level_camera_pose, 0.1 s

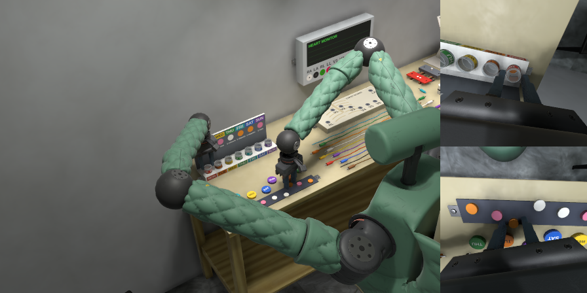R 127 1261 1365, 1 100 0, -73 0 -68, 33. L -204 1219 1478, 0 100 -1, -88 0 -47, 35. Base. Camera 1279, -7 61 79, 99 12 0
R532815591501600500427500432033 L449805620500600499412500453035 B500500500

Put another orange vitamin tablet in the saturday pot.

R532815591500600500427500432017
